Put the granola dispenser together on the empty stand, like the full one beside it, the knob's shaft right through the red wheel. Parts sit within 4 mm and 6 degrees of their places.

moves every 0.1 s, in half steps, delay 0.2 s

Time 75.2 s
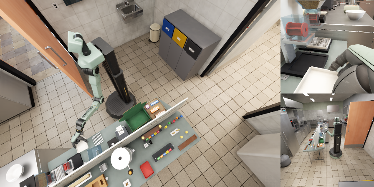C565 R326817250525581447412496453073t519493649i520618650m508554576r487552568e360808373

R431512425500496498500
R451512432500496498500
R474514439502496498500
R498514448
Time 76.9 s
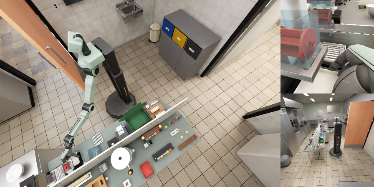C565 R310825215530581450414500448073t519493649i520618650m508554576r487552568e346784343

R506510490
R502510494
R500514498
R500512500
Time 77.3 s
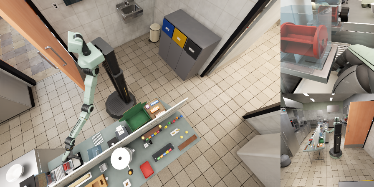C565 R312827211530582451414501448073t519493649i520618650m508554576r487552568e346780340

R500508502
R500506502
hold
hold
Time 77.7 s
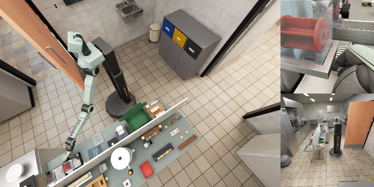C565 R312830211530582451414501448073t519493649i520618650m508554576r487552568e346780339

hold
hold
Rt502520503i500480503
R500502502
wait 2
Rt501515502i500485502
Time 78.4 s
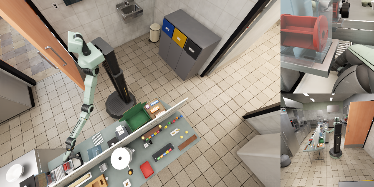C565 R312830211530582451414500448074t520493649i520618650m508554576r487552568e346780340

R500502500t500505501i500495501
Rt500499500i500501500
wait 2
Rt499500500i500499500
Rt500499500i500501500
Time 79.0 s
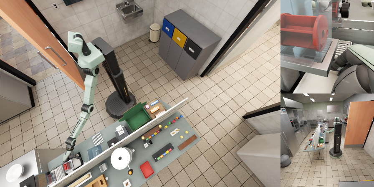C565 R312830211530582451414500448077t520491649i520620650m508554576r487552568e346780340

Rt500499500
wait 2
R500500500
R498496502i500502499
R498492504i499502499
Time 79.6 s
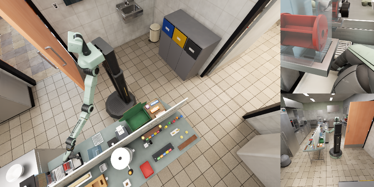C565 R312830211530582451414501448079t520489648i520620650m508554576r487552568e346780340

R494484510
R491476516
R491474516
R494480510t499500500m500499506r500498505
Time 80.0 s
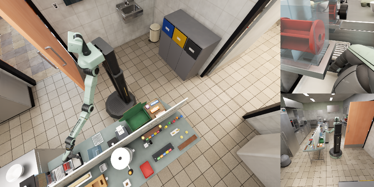C565 R311828213530582451414501448077t521490648i520619650m508554576r487552568e346781341

R496492504502500500500t499499500m500498509r500497508
Ri500505499m500499510r500498509
Rm500500507r500499507
Rm500500505
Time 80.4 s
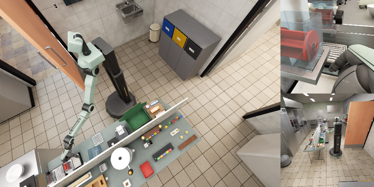C565 R310824215530582451414501448077t520490648i520618650m508552583r487549574e346783342

hold
Rm500500502r500500501
Rr500500501
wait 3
R500498506500498500500t500506501i500493501
R501494514500494498500t500509501i500490501
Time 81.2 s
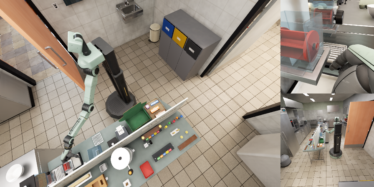C565 R310825215530582451414501448080t520489648i520623649m508553589r487548580e346783342

R503490530502484498500t500511500i500488500
R506484544502474496500t500510500i500489500
R516478559502464494500t500510499i500490500
R525474567504454494500t500510500i500490500
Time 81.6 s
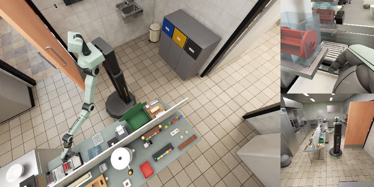C565 R311823219535582455419502441063t520500649i520611650m508553589r487548580e345785345

R535478573504446492500t500511500i500489500
R541482576502442490500t500511500i500489500
R545488578502440490500t500510500i500489500
R545490580502440490500t500510500i500489500
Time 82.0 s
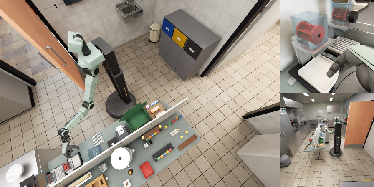C565 R318818235551581472444507418044t520512649i520598650m508553589r487548580e341791352

R543496580502440488500t499510500i500489500
R541498580500440488500t500510500i501489500
R541498580498442488500t500510500i501494500
R539498576498444488500t500510500i500495500
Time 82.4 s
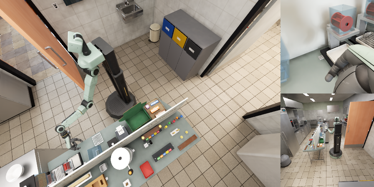C565 R328817253563577498485510402025t519524649i520584650m508553589r487548580e337792356

R535498565498452490500t500500499
R528498553500462492500t500505498i501491498m500500498r500500498
R519500535500474494500t500501500i500498500m499500500r500500501
R509500518500484496500t500502500i500498500r500500501
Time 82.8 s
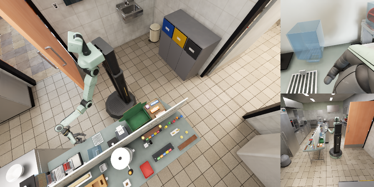C565 R336816270565573520522507403014t519532648i520578650m508553589r487548580e334792357

R504500508t501507499i501494499m500500498r500500498
R502498502t500500501i500501500m500500501r499500500
Rt500501500i500499500r500500501
Rt499498501i499505501m500500502r500500502
